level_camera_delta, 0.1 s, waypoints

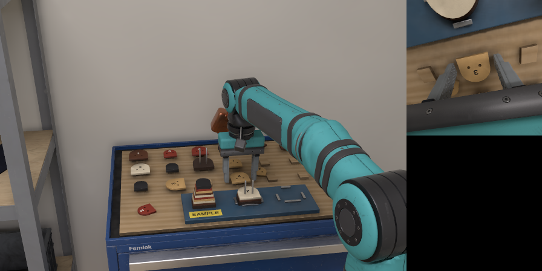R 89 675 1138, 0 100 0, -99 0 -13, 61. Base. Camera 705, 0 44 90, 100 1 0

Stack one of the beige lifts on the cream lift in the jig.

R500501500500499501500 B500500500
